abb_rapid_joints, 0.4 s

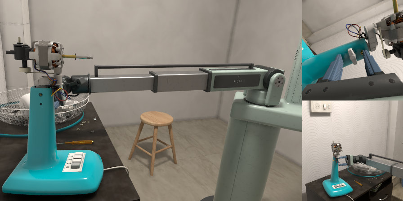R joints 49 88 232 241 94 -81 9, 870 -623 231, 85 52 6, 6 -20 98, 52. Camera 1372 -98 458, -89 -35 -30, -38 92 8
MoveAbsJ [49.3,87.6,231.9,241.2,93.8,-81.0,8.8], vmax, fine, tool0;
g_MoveTo 52.0;

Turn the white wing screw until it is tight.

MoveAbsJ [49.3,87.6,232.6,241.6,93.7,-81.3,-42.8], vmax, fine, tool0;
